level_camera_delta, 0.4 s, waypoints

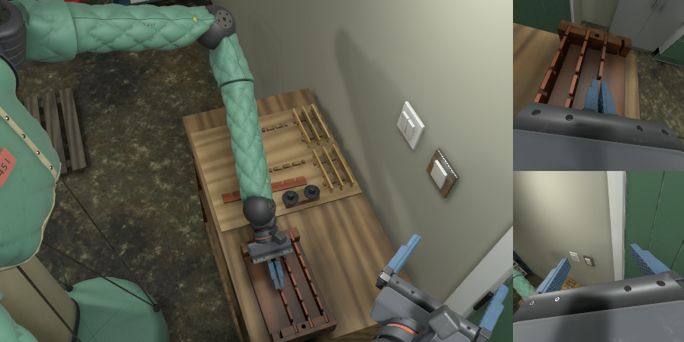R 262 594 264, 63 12 76, 77 -7 -63, 110. L 62 1228 504, 25 60 -76, -95 0 -31, 4. Camera 1285, 0 81 58, 100 0 0

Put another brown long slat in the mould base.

R500500500500500500500 L500500500500500500516
